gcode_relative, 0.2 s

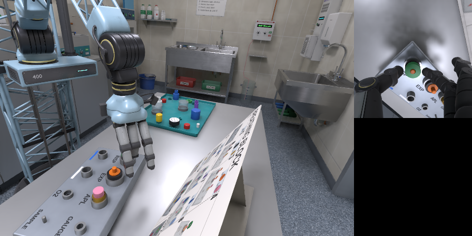R 771 -45 92, 0 0 -100, 96 -30 0, 42, tips 0 -34 176, 30 96 176, 0 31 178, -30 95 176. Base. Camera 1180 -348 439, -55 72 -43, 77 63 6

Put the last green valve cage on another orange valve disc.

G91 G1 X0.1 Y0.1 Z5.8 A0.0 B0.0 C0.0 S44.7
M100 (index) 0.0 17.1 -10.1
M100 (ring) 0.0 16.6 -9.0
